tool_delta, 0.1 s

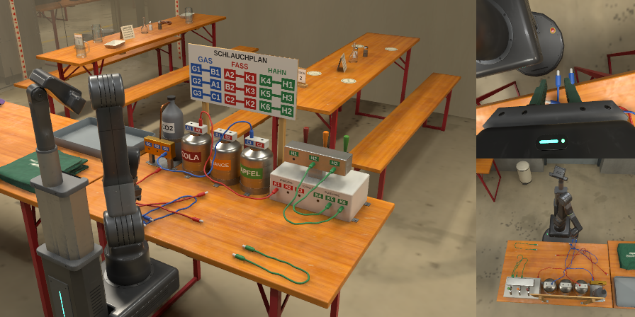R -422 1013 1639, -15 97 -17, -76 0 65, 35. Base. Camera 1099, 0 43 90, 100 1 0

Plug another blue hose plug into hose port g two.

R493501508500501502500 B500500500
